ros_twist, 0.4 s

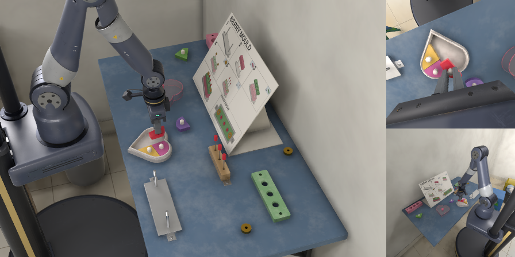R 344 -93 869, -1 0 -100, 20 98 0, 13. Base. Camera -51 -1261 2063, 29 65 -70, 90 -43 -3

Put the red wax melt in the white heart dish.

twist: {linear: {x: -0.001, y: -0.002, z: -0.019}, angular: {x: 0.00, y: 0.01, z: 0.02}}
gripper: {position: 0.000}
cmd_vel: {linear: {x: 0.000, y: 0.000}, angular: {z: 0.000}}
